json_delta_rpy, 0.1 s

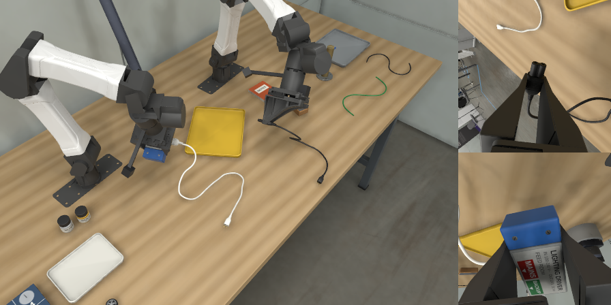R 203 -155 93, -25 40 -88, -90 -42 6, 55. L 397 83 141, 20 -63 -75, 2 77 -64, 19. Camera 793 -588 865, -41 53 -74, 79 62 0

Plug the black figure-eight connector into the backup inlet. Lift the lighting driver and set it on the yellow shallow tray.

{"right": {"position": {"x": 3.2, "y": 16.0, "z": 10.9}, "rotation": {"roll": 4.4, "pitch": 2.1, "yaw": 0.2}, "grip": 0.60}, "left": {"position": {"x": -6.6, "y": -1.4, "z": 16.1}, "rotation": {"roll": -6.6, "pitch": -1.3, "yaw": 1.6}, "grip": 0.12}}
